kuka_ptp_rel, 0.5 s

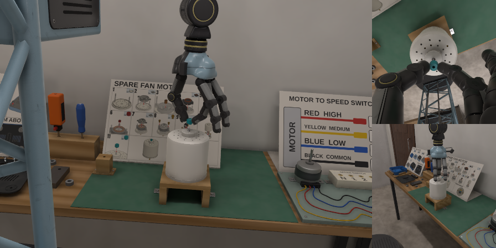R joints 7 51 -21 117 -129 -22 -135, 564 -234 1026, 0 0 -100, -42 -91 0, 12, tips 0 -19 175, 30 94 176, 0 16 177, -30 95 176. Torso joints 799. Base. Camera -286 -278 1285, 95 6 -32, 9 -99 6

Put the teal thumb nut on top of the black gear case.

PTP_REL {A1 1.80, A2 0.44, A3 1.91, A4 0.07, A5 1.24, A6 1.65, A7 -1.77}
GRIP(0.2)
